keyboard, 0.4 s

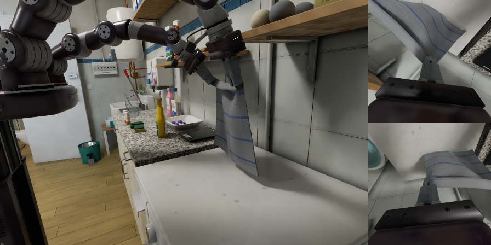R 142 24 552, 34 93 16, -41 0 91, 3. L 103 26 795, 61 76 -21, -34 49 80, 3. Camera 357, -2 24 97, 100 6 0

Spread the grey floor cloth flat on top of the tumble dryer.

R> a21 f46 s17 k2 j5 x3 L> a29 f45 s13 k1 e2 j6 x1
